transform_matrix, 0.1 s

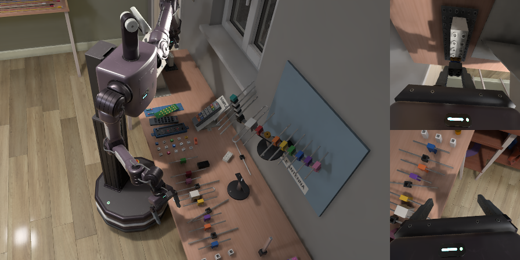R 436 -399 109, 45 -19 -88, -39 -92 0, 110. L -109 776 136, -30 31 -90, -72 -69 0, 30. Base. Camera 706 -1079 1448, -19 66 -73, 93 37 9
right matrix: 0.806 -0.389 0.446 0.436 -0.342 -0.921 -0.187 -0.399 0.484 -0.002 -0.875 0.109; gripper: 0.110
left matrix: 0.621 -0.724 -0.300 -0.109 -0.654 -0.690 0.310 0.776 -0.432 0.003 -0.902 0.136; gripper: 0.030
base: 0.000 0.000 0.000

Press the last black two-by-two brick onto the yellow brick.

right matrix: 0.806 -0.389 0.446 0.436 -0.342 -0.921 -0.185 -0.399 0.483 -0.003 -0.876 0.109
left matrix: 0.621 -0.724 -0.300 -0.108 -0.654 -0.690 0.310 0.776 -0.431 0.003 -0.902 0.136; gripper: 0.020
